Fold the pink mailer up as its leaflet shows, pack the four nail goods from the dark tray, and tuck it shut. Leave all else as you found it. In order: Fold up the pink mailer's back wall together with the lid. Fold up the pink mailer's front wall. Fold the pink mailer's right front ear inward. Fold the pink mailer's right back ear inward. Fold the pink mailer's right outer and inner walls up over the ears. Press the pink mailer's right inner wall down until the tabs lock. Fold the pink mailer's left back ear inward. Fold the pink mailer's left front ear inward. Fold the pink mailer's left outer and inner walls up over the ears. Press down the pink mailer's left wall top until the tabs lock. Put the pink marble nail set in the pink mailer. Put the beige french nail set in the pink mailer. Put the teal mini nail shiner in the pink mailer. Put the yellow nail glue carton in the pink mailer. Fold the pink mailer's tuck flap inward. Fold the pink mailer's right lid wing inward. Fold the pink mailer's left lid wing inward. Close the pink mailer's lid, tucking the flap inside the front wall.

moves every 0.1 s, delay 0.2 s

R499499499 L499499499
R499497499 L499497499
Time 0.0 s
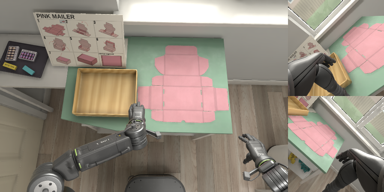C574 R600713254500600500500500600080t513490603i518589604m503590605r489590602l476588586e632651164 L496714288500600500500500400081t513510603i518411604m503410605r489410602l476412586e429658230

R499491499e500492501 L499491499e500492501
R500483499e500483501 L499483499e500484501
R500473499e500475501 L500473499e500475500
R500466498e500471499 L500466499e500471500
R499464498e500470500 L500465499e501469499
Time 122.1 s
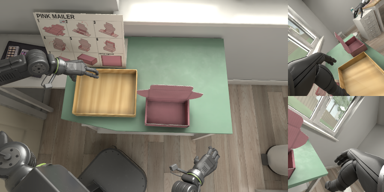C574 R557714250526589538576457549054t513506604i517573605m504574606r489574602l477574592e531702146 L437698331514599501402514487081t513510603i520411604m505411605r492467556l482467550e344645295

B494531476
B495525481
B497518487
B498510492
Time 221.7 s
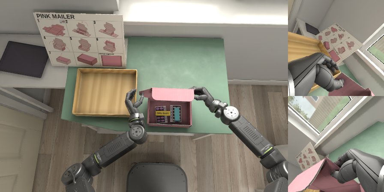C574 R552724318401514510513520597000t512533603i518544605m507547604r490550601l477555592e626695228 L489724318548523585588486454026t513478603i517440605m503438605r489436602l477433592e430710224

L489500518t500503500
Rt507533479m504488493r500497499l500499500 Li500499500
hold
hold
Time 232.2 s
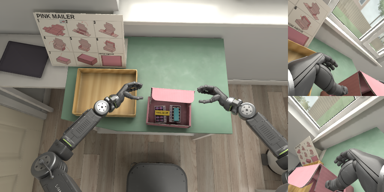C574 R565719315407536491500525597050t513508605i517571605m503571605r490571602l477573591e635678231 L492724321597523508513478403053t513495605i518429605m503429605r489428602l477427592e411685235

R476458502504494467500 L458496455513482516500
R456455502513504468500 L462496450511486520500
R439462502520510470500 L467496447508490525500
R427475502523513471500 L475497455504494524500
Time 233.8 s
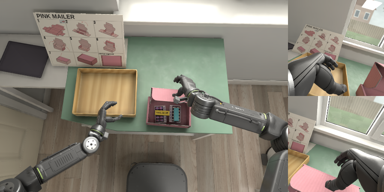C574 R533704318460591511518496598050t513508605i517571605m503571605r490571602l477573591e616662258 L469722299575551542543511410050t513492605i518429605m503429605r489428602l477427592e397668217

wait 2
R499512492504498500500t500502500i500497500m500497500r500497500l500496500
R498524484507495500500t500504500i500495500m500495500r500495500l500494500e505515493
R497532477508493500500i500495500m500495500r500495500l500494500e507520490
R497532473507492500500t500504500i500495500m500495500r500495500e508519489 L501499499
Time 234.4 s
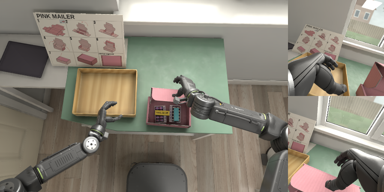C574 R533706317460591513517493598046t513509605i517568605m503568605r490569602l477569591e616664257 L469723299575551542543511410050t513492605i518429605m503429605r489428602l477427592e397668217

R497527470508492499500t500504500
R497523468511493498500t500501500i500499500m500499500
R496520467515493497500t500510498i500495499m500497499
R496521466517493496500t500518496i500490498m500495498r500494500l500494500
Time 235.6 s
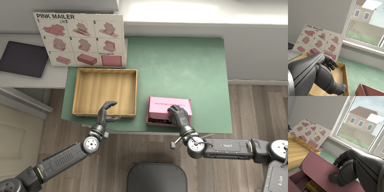C574 R529728294465584542493453588021t514523603i517557605m503558605r490558602l477555592e620684245 L469723299575551542543511410050t513492605i518429605m503429605r489428602l477427592e397668217

Rt499498500m500499500
Rt499498501
Ri500500501
hold
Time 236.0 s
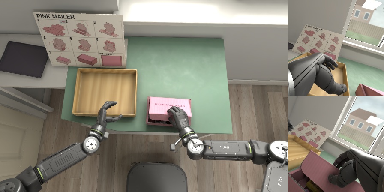C574 R529729293465584542493453588023t513521604i517557605m503557605r490558602l477554592e620684245 L469723299575551542543511410050t513492605i518429605m503429605r489428602l477427592e397668217

R500502499502499500500t500499500
R499509497505498498500i500500499
R497517494509497496500
R497521492511496494500
R497523491511496494500
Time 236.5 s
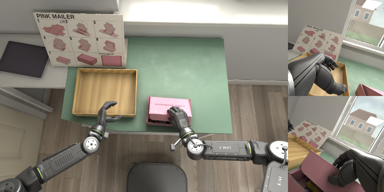C574 R529730293465583544491451586025t513520604i517557605m503557605r490558602l477554592e619686244 L469723299575551542543511410050t513492605i518429605m503429605r489428602l477427592e397668217

R498521492509497494500m500500501
R499519494506498494500e493509499
R499514496504498496500
hold
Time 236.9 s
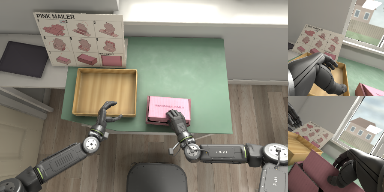C574 R528736291469580552485442580026t514519604i517557605m503558605r490558602l477554592e617691243 L469723299575551542543511410050t513492605i518429605m503429605r489428602l477427592e397668217

hold
Rm500498499
hold
hold
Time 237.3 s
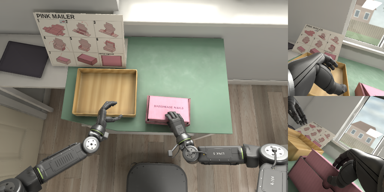C574 R528739290470579553482441578027t514518604i517557605m503559606r490558602l477554592e616691243 L469723299575551542543511410050t513492605i518429605m503429605r489428602l477427592e397668217

R501500499498501498500t500501500m500499499
R501501498496501497500t500501500m500499500
R501501497494501496500t500499500i500501500m500501500r500501500l500501500
R502502495493500496500t500498500i500502500m500502500r500502500l500502500
R502503494492499495500t500497500i500502500m500502500r500503500l500503500
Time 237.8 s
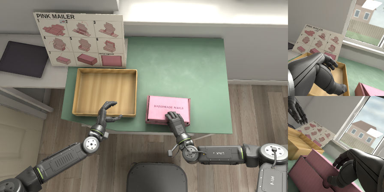C574 R528739290472581552481443580027t514518604i517558605m503559605r490558602l477554592e616691244 L469723299575551542543511410050t513492605i518429605m503429605r489428602l477427592e397668217

R502505493491498494500t500497500i500502500m500502500r500503500l500503500
R502509493491498492500t500494500i500506500m500506500r500508500l500508500
R502513492492498490500t499489500i500513500m500512499r500513500l499518500
R502515492493498489500t499490500i500516500m500514499r500512500l500517500
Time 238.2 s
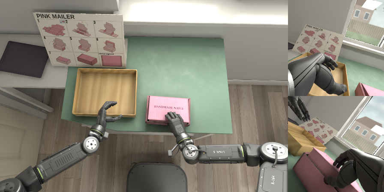C574 R528740289476586544478451584034t514515604i518562605m503564606r490561602l477557592e616689245 L469723299575551542543511410050t513492605i518429605m503429605r489428602l477427592e397668217

R501515494494498489500i500514499m500512499e491497509
R501514496496499491500i500509499e491498509
R500512498497500493500l500501500
Ri500501500m500499500
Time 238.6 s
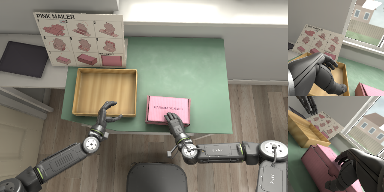C574 R529745286485592537471460587061t513505604i518579605m503579604r490574602l477575592e614688247 L469723299575551542543511410050t513492605i518429605m503429605r489428602l477427592e397668217

R500504499499500498500i500495501m500497501
Ri500493501m500496501
R501501499m500495501
Ri500495500m500494500
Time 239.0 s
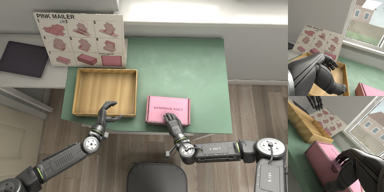C574 R529747286489593536469463588062t513504604i518579605m503580604r490575602l477576591e612689248 L469723299575551542543511410050t513492605i518429605m503429605r489428602l477427592e397669217

Rm501494500
Ri500497500m501494500
hold
R501497499t500497500i500501501m500498501r500503500l500503499
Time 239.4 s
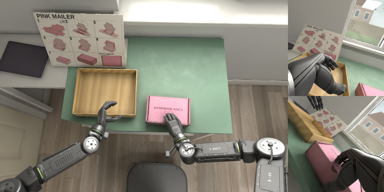C574 R529747286489593536469463588058t513504604i518574605m504576605r490575602l477576591e612689248 L469723299575551542543511410050t513492605i518429605m503429605r489428602l477427592e397669217

R505479500500499502500t500492500i500508501m500504501r500508500l500507497
R511460502499498505500t500492500i500510500m500506501r500508500
R525448506499498507500i500506499m500507500e538464492
R540449509499497508500e549457482
R553457511499497509500e556455469
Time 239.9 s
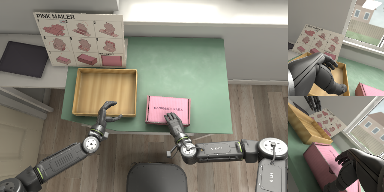C574 R531741286487593535469462587071t512497604i518582606m504580606r490582602l477581589e618684247 L469723299575551542543511410050t513492605i518429605m503429605r489428602l477427592e397669217

R562465512499497509500e557457457
R567473511499497509500e553460449
R567481509499498508500
R550488506499498506500
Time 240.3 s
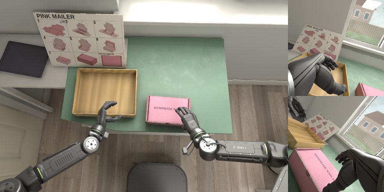C574 R546727290477591533470461587074t513496604i518582605m504583606r490583602l477582589e635670236 L469723299575551542543511410050t513492605i518429605m503429605r489428602l477427592e397668217

R530494503
hold
hold
hold
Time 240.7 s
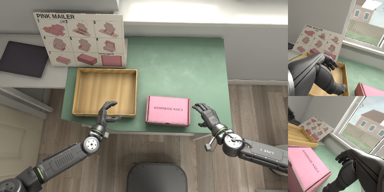C574 R561724292471590532471460587074t513496604i518582605m504583606r490583602l477582589e643664226 L470722299575551542543511410050t513492605i518429605m503429605r489428602l477427592e397668217

hold
hold
hold
hold
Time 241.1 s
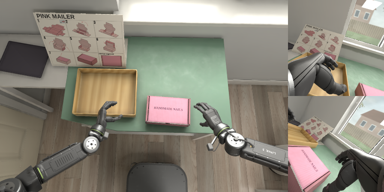C574 R561724292471590532471460587074t513496604i518582605m504583606r490583602l477582589e643664225 L470723299575551542543511410050t513492605i518429605m503429605r489428602l477427592e397668217

hold
hold
hold
hold
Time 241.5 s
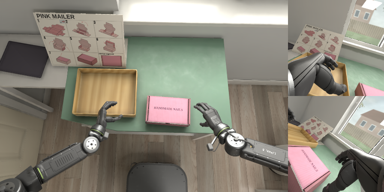C574 R561724292471590532471460587074t513496604i518582605m504583606r490583602l477582589e643664225 L470723299575551542543511410050t513492605i518429605m503429605r489428602l477427592e397668217

hold
hold
hold
hold
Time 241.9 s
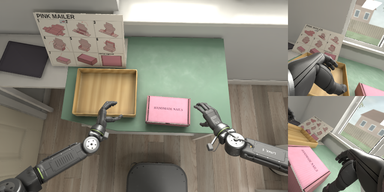C574 R561724292471590532471460587074t513496604i518582605m504583606r490583602l477582589e643664225 L470723299575551542543511410050t513492605i518429605m503429605r489428602l477427592e397668217

done
